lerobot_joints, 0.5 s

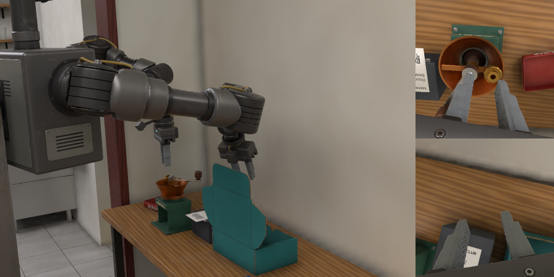R joints 75 20 -78 77 -72 -31 -53, 669 -134 197, 41 9 -91, 20 -98 0, 40. L joints 99 13 -114 88 -67 10 140, 556 121 223, 1 -2 -100, 42 91 -1, 28. Torso joints 893. Base. Camera -558 -1293 664, 67 72 -20, 73 -68 -4
{"right_j1.pos": 75.4, "right_j2.pos": 19.5, "right_j3.pos": -78.5, "right_j4.pos": 76.7, "right_j5.pos": -72.5, "right_j6.pos": -31.3, "right_j7.pos": -53.5, "right_grip.pos": 37, "left_j1.pos": 99.4, "left_j2.pos": 13.3, "left_j3.pos": -114.1, "left_j4.pos": 88.3, "left_j5.pos": -67.3, "left_j6.pos": 9.7, "left_j7.pos": 140.1, "left_grip.pos": 25, "t1.pos": 893.2, "forward.pos": 0.0, "left.pos": 0.0, "turn_left.pos": 0.0}

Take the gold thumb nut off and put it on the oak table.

{"right_j1.pos": 75.4, "right_j2.pos": 19.6, "right_j3.pos": -78.5, "right_j4.pos": 76.7, "right_j5.pos": -72.5, "right_j6.pos": -31.3, "right_j7.pos": -53.5, "right_grip.pos": 37, "left_j1.pos": 99.0, "left_j2.pos": 18.3, "left_j3.pos": -114.4, "left_j4.pos": 91.1, "left_j5.pos": -60.2, "left_j6.pos": 8.8, "left_j7.pos": 120.3, "left_grip.pos": 38, "t1.pos": 893.2, "forward.pos": 0.0, "left.pos": 0.0, "turn_left.pos": 0.0}
